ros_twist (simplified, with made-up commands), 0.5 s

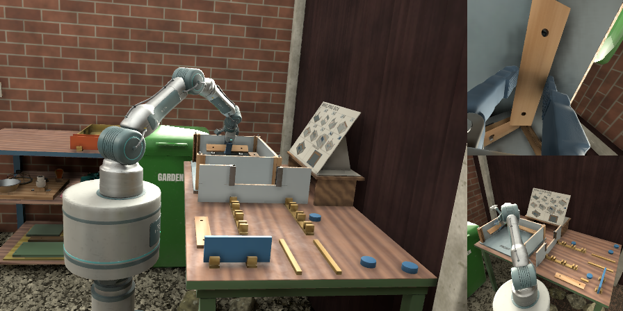R 373 741 887, -11 68 -73, -13 72 69, 47. Base. Camera 459 -1329 1312, -2 97 -23, 100 4 7

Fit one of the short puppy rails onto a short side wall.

twist: {linear: {x: 0.001, y: 0.011, z: -0.011}, angular: {x: 0.01, y: 0.02, z: 0.00}}
gripper: {position: 0.043}
cmd_vel: {linear: {x: 0.000, y: 0.000}, angular: {z: 0.000}}
